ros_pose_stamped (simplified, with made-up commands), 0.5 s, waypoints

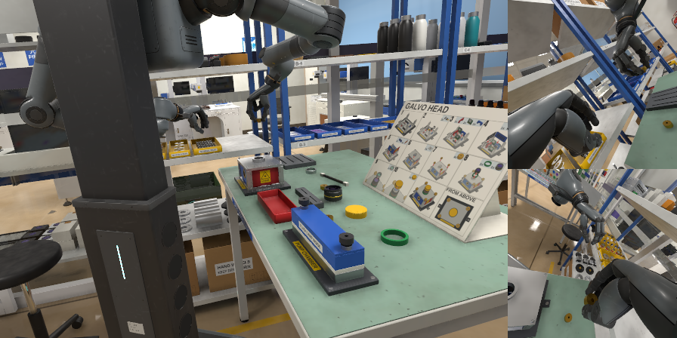R 518 -152 223, 0 1 -100, -3 100 1, 16, tips 17 28 123, 25 60 125, 6 62 124, -14 43 56. L 436 56 207, 56 -12 -82, -81 14 -57, 12, tips 16 -32 123, 25 -61 124, 6 -61 125, -13 -40 67. Base. Camera -687 -522 377, 91 31 -28, 30 -95 -8
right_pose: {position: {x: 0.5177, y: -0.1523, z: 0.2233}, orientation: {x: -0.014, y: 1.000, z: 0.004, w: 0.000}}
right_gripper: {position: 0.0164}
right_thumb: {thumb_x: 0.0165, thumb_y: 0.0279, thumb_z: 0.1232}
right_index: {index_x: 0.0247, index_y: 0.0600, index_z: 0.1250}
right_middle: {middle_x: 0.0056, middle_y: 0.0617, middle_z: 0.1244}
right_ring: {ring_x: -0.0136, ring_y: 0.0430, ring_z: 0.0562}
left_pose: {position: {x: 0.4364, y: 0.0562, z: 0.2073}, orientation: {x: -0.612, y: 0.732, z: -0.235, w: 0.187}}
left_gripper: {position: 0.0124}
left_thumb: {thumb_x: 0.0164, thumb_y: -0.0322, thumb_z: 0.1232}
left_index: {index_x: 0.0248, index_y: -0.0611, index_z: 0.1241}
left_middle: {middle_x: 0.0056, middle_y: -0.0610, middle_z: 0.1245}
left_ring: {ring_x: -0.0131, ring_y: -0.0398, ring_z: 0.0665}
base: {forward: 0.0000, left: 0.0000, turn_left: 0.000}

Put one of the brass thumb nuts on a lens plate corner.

right_pose: {position: {x: 0.4704, y: -0.1863, z: 0.1683}, orientation: {x: -0.303, y: 0.953, z: 0.002, w: -0.001}}
right_gripper: {position: 0.0016}
right_thumb: {thumb_x: 0.0187, thumb_y: 0.0449, thumb_z: 0.1185}
right_index: {index_x: 0.0237, index_y: 0.0502, index_z: 0.1218}
right_middle: {middle_x: 0.0056, middle_y: 0.0547, middle_z: 0.1217}
right_ring: {ring_x: -0.0134, ring_y: 0.0432, ring_z: 0.0563}
left_pose: {position: {x: 0.4368, y: 0.0564, z: 0.2082}, orientation: {x: -0.612, y: 0.732, z: -0.235, w: 0.187}}
left_gripper: {position: 0.0131}
left_thumb: {thumb_x: 0.0164, thumb_y: -0.0323, thumb_z: 0.1232}
left_index: {index_x: 0.0242, index_y: -0.0602, index_z: 0.1242}
left_middle: {middle_x: 0.0056, middle_y: -0.0611, middle_z: 0.1245}
left_ring: {ring_x: -0.0132, ring_y: -0.0398, ring_z: 0.0666}
